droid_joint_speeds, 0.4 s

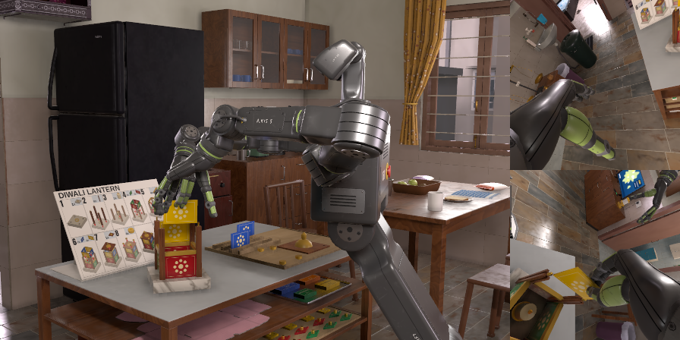R joints 90 22 -86 71 126 -69 -88, 521 9 262, 23 23 -95, -59 81 5, 0, tips 15 40 124, 23 54 125, 7 54 126, -10 43 56, -22 41 51. L joints 57 119 -46 135 96 -55 26, 314 400 325, 1 0 -100, -100 0 -1, 96, tips 15 12 123, 21 -106 124, 4 -106 125, -13 -107 122, -28 -104 102. Torso joints 449. Base. Camera -218 1554 574, 31 -94 -12, -95 -31 1

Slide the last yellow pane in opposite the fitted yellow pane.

[-0.06, -0.02, 0.00, -0.02, -0.03, 0.02, -0.03, 1.00, 0.000, 0.000, 0.000, 0.000, 0.000, 0.000, 0.000, 0.000, 0.000, 0.000, 0.000, 0.000, 0.000, 0.000, 0.000, 0.00, 0.00, 0.00, 0.00, 0.00, 0.00, 0.00, 0.00, 0.000, 0.000, 0.000, 0.000, 0.000, 0.000, 0.000, 0.000, 0.000, 0.000, 0.000, 0.000, 0.000, 0.000, 0.000, 0.000, 0.000, 0.000, 0.000]
